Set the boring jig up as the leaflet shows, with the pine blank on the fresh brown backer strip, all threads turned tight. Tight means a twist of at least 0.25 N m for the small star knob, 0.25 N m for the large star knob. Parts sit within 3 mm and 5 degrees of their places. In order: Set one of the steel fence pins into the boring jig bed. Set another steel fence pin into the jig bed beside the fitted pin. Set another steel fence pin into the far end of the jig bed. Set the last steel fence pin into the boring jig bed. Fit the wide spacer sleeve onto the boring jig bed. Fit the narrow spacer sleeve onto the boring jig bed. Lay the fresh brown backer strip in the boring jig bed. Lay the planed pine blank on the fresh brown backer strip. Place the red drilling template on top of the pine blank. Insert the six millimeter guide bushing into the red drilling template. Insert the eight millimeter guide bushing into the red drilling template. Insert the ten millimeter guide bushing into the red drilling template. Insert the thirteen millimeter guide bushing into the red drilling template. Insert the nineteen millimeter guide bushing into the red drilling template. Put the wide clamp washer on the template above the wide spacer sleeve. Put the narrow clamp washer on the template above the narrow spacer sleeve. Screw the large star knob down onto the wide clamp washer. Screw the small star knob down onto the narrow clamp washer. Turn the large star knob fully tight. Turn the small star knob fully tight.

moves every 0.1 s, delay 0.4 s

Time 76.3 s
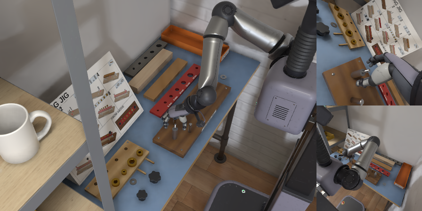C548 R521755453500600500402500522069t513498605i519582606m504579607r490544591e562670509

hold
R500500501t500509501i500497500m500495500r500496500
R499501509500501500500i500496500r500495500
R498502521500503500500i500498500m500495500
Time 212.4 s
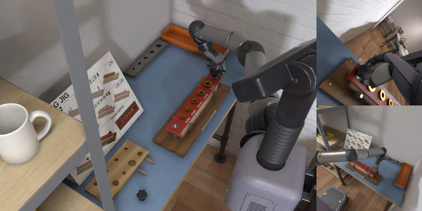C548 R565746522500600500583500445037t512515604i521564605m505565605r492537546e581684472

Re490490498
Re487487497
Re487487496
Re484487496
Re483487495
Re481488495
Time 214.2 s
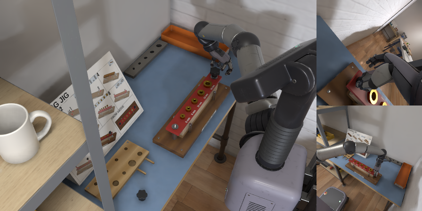C548 R574747523500600500590500456057t515501604i521572606m505571606r492536548e578671468

R474500488499484500500t490499499
R471501503500484500500t492495499
R473501515500484500500t495491499
R481501525500484500500t499490500
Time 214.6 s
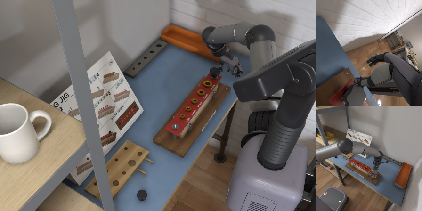C548 R579747516500600500596500471050t518510605i520573606m505573606r492534554e583662465

R491500531500485500500t503491500
R504500531500485500500t507494501
R516500528500485500500t510498501
R525500518501485500500t511502501
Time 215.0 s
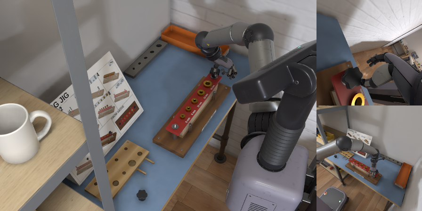C548 R570747517500600500599500488051t504510604i520573606m505573606r492534555e579663465

R530500506501485500500t508507501e518489496
R526500492501485500500t503509501
R519500482500484499500t499509500e511475487
R506500476500484499500t496508500e501474485
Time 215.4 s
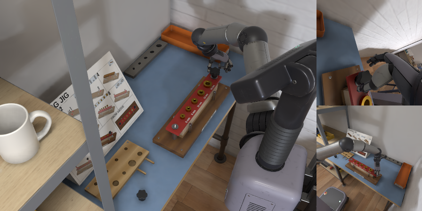C548 R571747527500600500600500505063t511497604i520573606m505573606r492534555e580666467

R495500474499484500500e490474485
R482500479499484500500t492499500e480480487
R472501488499484500500t490493500e478488491
R468501501500484500500t492489500
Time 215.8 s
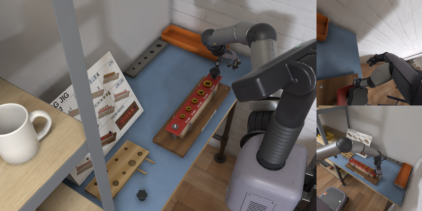C548 R579747526500600501598500521053t522507604i520573606m505573606r492534555e584659463

R468501513500484500500t497487500
R476501524500484500500t503487500
R486501531500485500500t508492501
R500501532500485500500t511498501
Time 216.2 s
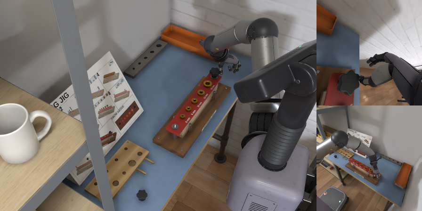C548 R575747520500600500593500538045t509515604i520573606m505573606r492534555e579654460

R513501528501485500500t511502501
R522500518501485500500t507506501
R526500505501485500500t502507501e513492496
R522499492500484500500t498508501e505484490
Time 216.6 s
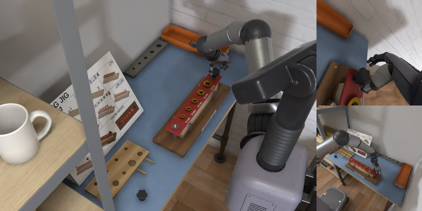C548 R567747527500600500585500553063t507497603i520573606m505573606r492534555e578658462

R516500481500484500500t495508500e494478485
R505500474500484500500t491504500e485477483
R494501471500484500500e481480483
R480501476499484499500t490493500e482487488
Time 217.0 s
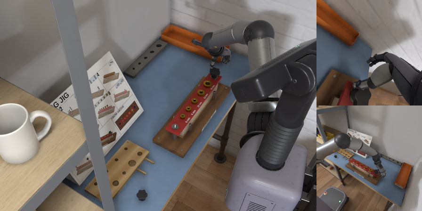C548 R573747533500600500575500566059t522501604i520573606m505573606r492534555e582656461

R470501485499484500500t494489500
R466501499500484500500t498487500
R466501511500485500500t503488500
R474500522500485500500t508493500
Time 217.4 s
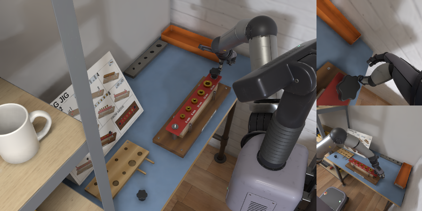C548 R576747526500600501563500578044t513516604i520573606m505573606r492534555e577649456

R483500528500485500500t511499501
R498500529500485500500t510505501
R510501526500485500500t506507500
R519501515500485500500t502509500e516504504
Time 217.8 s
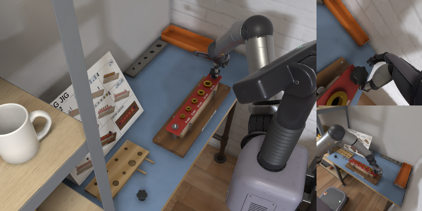C548 R566748526500600500548500588061t503499603i520573606m505573606r492534555e575650457

R523500504501484500500t498508500e508497498
R522500490501484500500t495506500e493489491
R517500480501484500500t493502500e474485486
R506500473500484500500t491497500e437490480
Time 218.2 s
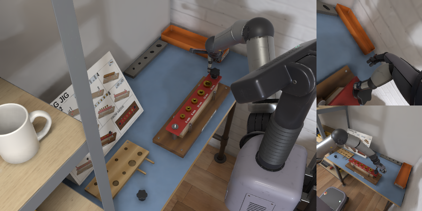C548 R565748535500600499534501594060t519500604i520573606m505573606r492534555e581654460

R493501469499484500500t491492501e418498477
R483494470499488500500t494490501e428500476
R479487475t498489500e460494477
R483485484500497500500t503491500e486490483
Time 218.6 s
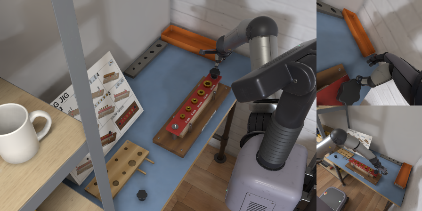C548 R571747533500600501517499598045t517515604i520573606m505573606r492534555e575650456

Rt506494500e499492491
Rt505499501
Rt503502501
Rt502504501
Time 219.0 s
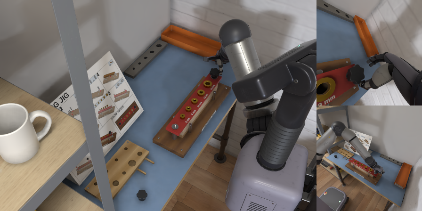C548 R567745525500600500505500600055t506505604i520573606m505573606r492534555e557648449

Rt501503500
hold
hold
hold
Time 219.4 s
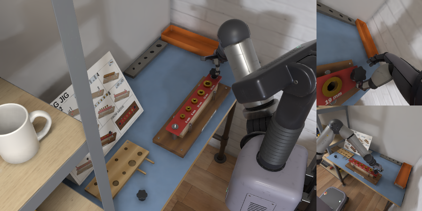C548 R566744524500600500505500600057t512503605i520573606m505573606r492534555e557647448

R501500498
hold
hold
R500499499
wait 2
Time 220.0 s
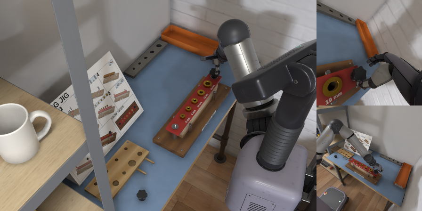C548 R566744524500600500505500600055t512506605i520573606m505573606r492534555e557648448

R500487499
R500476499
R500468499
R500469498
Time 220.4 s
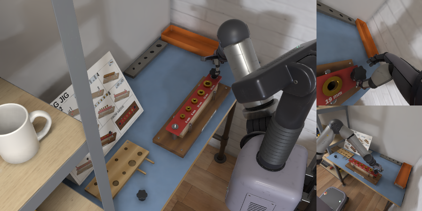C548 R566744524500600500505500600055t512506605i520573606m505573606r492534555e557648448

R499478497
hold
hold
hold
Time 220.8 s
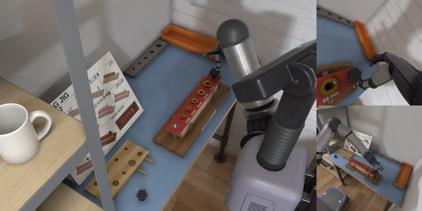C548 R566736524500600500504500600055t512506605i520573606m505573606r492534555e554645444

hold
R500499499
hold
hold
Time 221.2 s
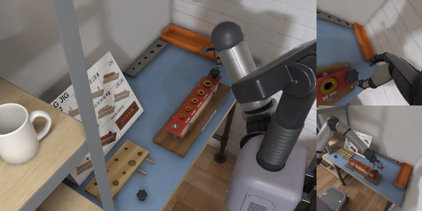C548 R566733523500600500505500600055t512506605i520573606m505573606r492534555e552645442

R500499500
R500499501
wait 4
R500488498
R500477498
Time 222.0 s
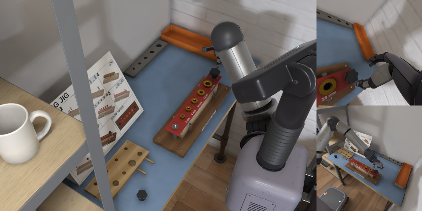C548 R566733524500600500505500600055t512506605i520573606m505573606r492534555e551646442

R500470498
R499471498
R500479499
hold
hold
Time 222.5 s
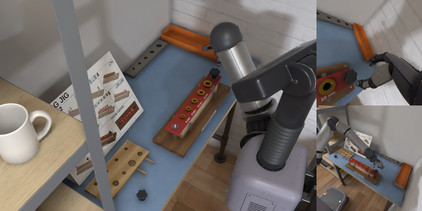C548 R566729524500600500504500600055t512506605i520573606m505573606r492534555e549645440

hold
hold
R500486498
R500472499
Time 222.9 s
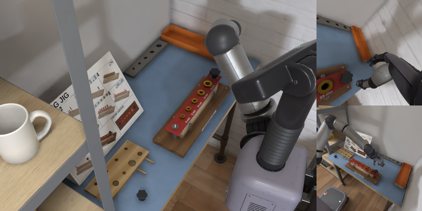C548 R566723524500600500505500600055t512506605i520573606m505573606r492534555e547645438

R500454499
R500444499e490497485
R500447498e492497487
R500457498e495498491
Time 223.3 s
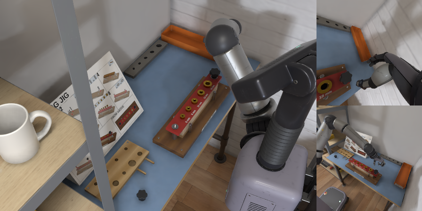C548 R566720524500600500505500600055t512506605i520573606m505573606r492534555e547644436

R499474498
R500487499
hold
R500498499
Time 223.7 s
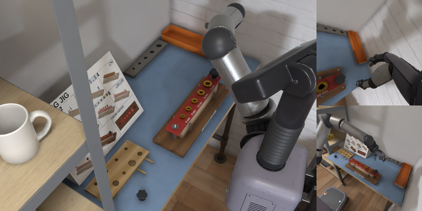C548 R566704524500600500504500600055t512506605i520573606m505573606r492534555e544643432

hold
hold
hold
hold
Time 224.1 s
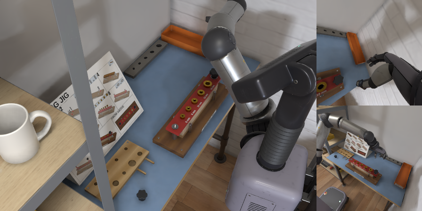C548 R566700524500600500505500600055t512506605i520573606m505573606r492534555e544643431

hold
R499499498
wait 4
R500500499
R498502501501500501500
R494506503502500502500
R489511506504501503500e504499504
R483517509505501504500e506498504
R477522511507502506500e508497506
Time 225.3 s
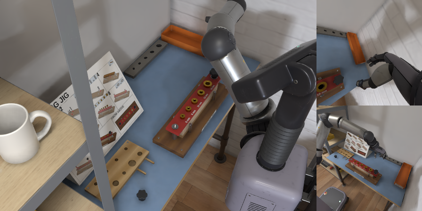C548 R566701524500600500505500600055t512506605i520573606m505573606r492534555e544643431

R471527511508503507500e510497507
R465529509510505509500e511496507
R459531505510506510500e513496508
R454531500510508511500e514496508
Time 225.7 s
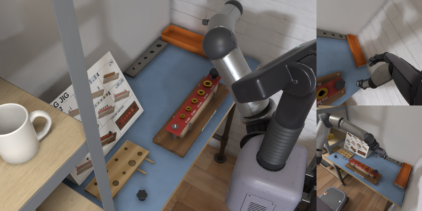C548 R561706527496600505506495600055t512506605i520573606m505573606r492534555e545642432

R450529494510510511500
R448526485509513511500e517495509
R448522476507515511500e518495509
R450517466505517511500e519496510
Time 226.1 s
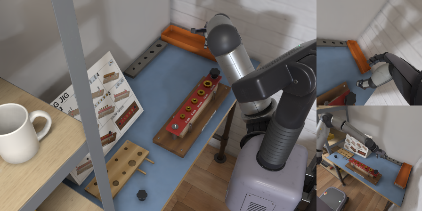C548 R549716530486598516513485598055t512506605i520573606m505573606r492534555e549641434

R453512457502519509500e521496511
R458507448499520508500e522497512
R466503439496521506500e522499513
R475500431493522504500e524501515
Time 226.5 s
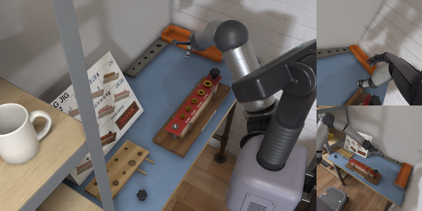C548 R531724525478594528530479593055t512506605i520573606m505573606r492534555e554640437

R485497426490522501500e525503517
R495496423486522499500e526507520
R505494423483521497500e526510523
R512490425482519495500e526512523
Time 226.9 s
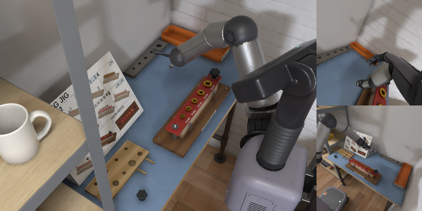C548 R519726508477592531552485584055t512506605i520573606m505573606r492534555e561639441

R516484430483516493500e525513522
R518480438485512492500e522513520
R519477448487509492500e520513517
R519477457489506492500e517512515
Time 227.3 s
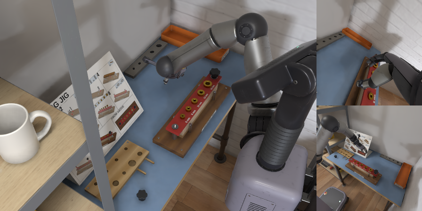C548 R518725483485597520571497571055t512506605i520573606m505573606r492534555e570641447

R517479467492504493500e514510512
R514483476494502494500e510508509
R509488484496501496500e506506506
R505493491
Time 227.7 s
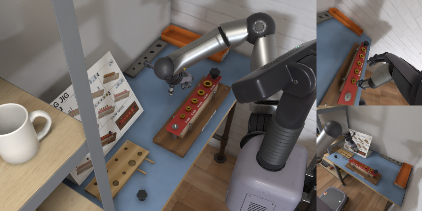C548 R524718464494600506578501562055t512506605i520573606m505573606r492534555e577645452

hold
hold
hold
R495506490500493500500t500501500i500499500m500498500
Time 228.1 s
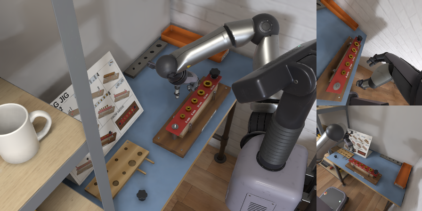C548 R528713458499600500579500561055t512506605i520573606m505573606r492534555e579647455

R490514480500484500500m500499500
R483523468500474500500t500506500i500497500m500497499r500500499
R478528460500467500500t500501500i501500500m500499500r500500501
R476532455500463500500t500504500i500498500m500497500r500499500
R475534453500461500500t500501500i500498500m500499500r500500501
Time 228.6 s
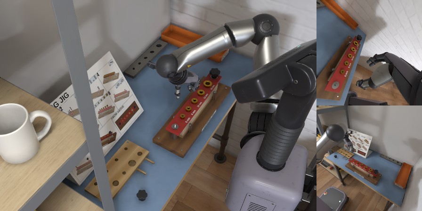C548 R528714456500600500577500563054t513506605i520573605m505572606r492534555e578647454

R475535452500460500500t500503500m500498500
R474535452499460500500t500500499m501500500
R474534452499460500500t500499500m500501500
R475534452499460500500t500499500m500501500
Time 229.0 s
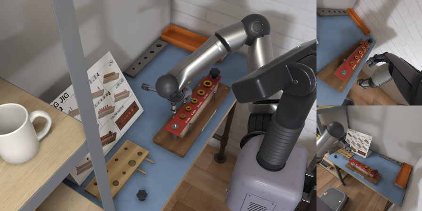C548 R521723444500600500550500586048t513509605i520571606m505569605r492534555e567646451

R475534452499460500500
R475535452499460500500
R475535452499461500500
R475535453500461501500
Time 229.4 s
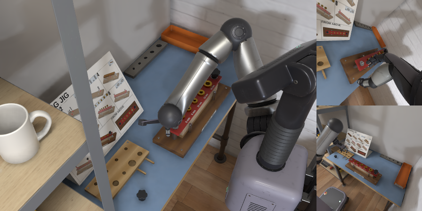C548 R512735430500600500508500600047t513510604i520570606m505569605r492534556e553647445

R475534453500460501500
R475534453500460501500
R475534453499460500500
R476533455499462500500
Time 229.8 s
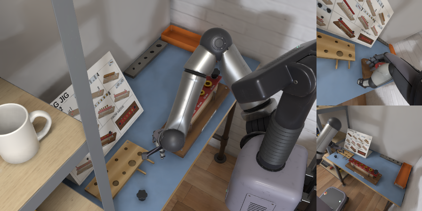C548 R504746415501600500464500593047t513510604i520570606m505569605r492534556e539651437

R480530464499469500500
R485526474500478501500
R491517485500487501500
hold
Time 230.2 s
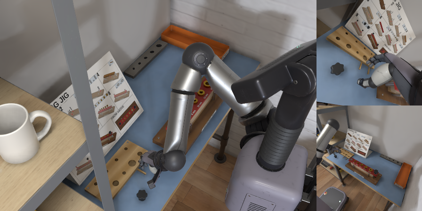C548 R495757400501600500427500569047t513510604i520570606m505569605r492534556e529658429

hold
hold
hold
hold
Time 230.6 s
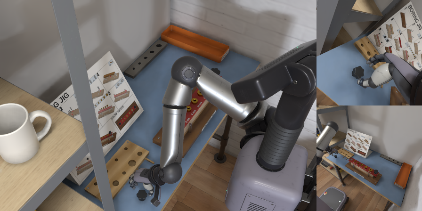C548 R491765391500600500413500549047t513510604i520570606m505569605r492534556e524663425

hold
R501500501
hold
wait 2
R500499499
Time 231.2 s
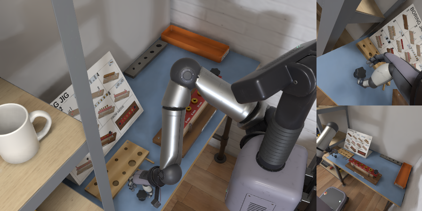C548 R490766391500600500412500548047t513510604i520570606m505569605r492534556e524663426

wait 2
R500504499t500502500i500499500m500499500e498506502
R500509499500499500500t500507500i500497500m500497500r500500498
R501514499t500505500i500495500m500495500r500500499
R501516499t500504500i500495500m500495500
R501512499t500504500i500495500m500495500r500500501
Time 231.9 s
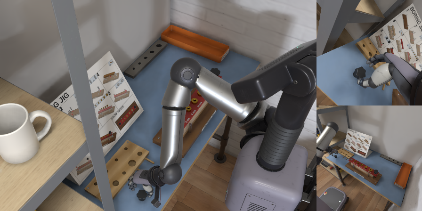C548 R491766391500600500412500548047t513510604i520569606m505569605r492534556e524663426

R500507499t500504500i500495500m500495500
Rt500504500i500494500m500495500
Rt500499500i500494500m500497500
Rt500504499i500498499m500499499
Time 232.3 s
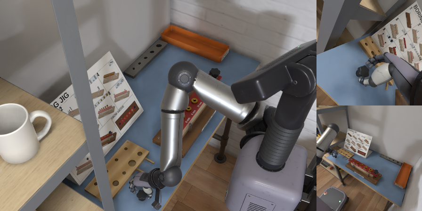C548 R491770391500600500412500547035t513516605i520564606m505564605r492534555e522668426

Rt501509498i500498499m500498499r500500498
Rt501514497i499497499m500496499
Rt501512498r500500497
R501493500i499494499m500494499
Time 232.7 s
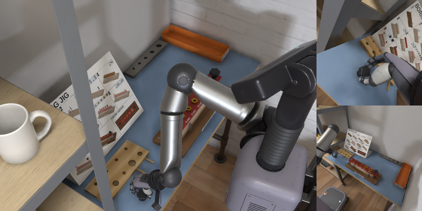C548 R491771391500600500412500547031t512516605i520559606m505560605r492534556e522668426

R501482501m500494498r500500498
R503474505500503500500r500500498
R505473512500508500500
R510477519500514500500r500500498
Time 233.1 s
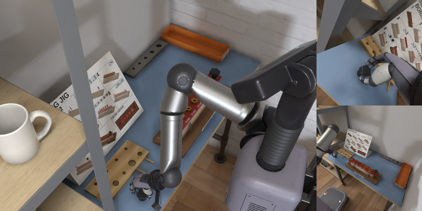C548 R491771391500600500412500547030t513518604i520561605m505561605r492534553e522668426

R512481526500519500500
R515484530500522500500r500501498
R516485533501524500500
R517486534501524500500
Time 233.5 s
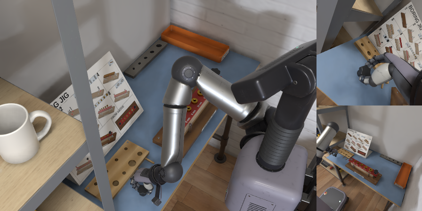C548 R492763394500600500415500553030t513518604i520560605m506560605r492534550e526661428

R517486534501524500500r500501498
R517486534500524500500
R517486535500524500500e521492521
R517486534500524500500e522493522
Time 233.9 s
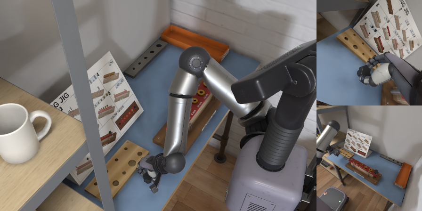C548 R497758405500600500431500573030t513518604i520560605m506560605r492535549e531657433

R516485535500524500500
R517486534500524499500
R516485534500524499500
R517486534501524499500
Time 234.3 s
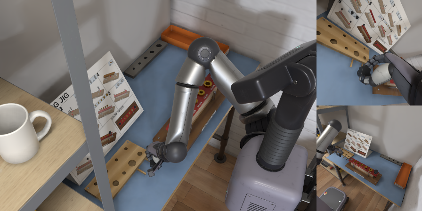C548 R503754416499600500453500588030t513518604i520560605m506560605r492536547e538654439

R516486534501524500500
R517486534501524500500
R517486534500524500500
R517486533500525500500
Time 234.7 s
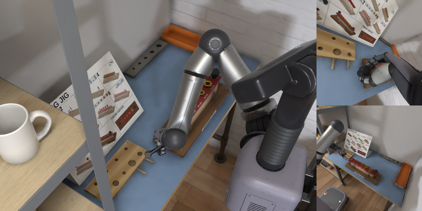C548 R508749427500600499478501598030t513518604i520560605m506560605r492536547e546652445

R516487531500525500500
R515488530501524500500
R514489530501521500500
R513493528501518499500
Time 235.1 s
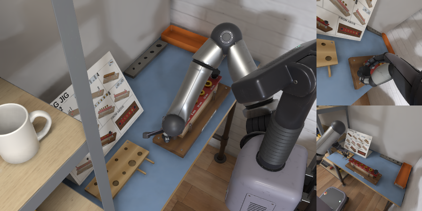C548 R514745438500600499505501600030t513518604i520560605m506560605r492536547e555651450

R511499523500515499500
R508503515500511499500
R504503508
hold
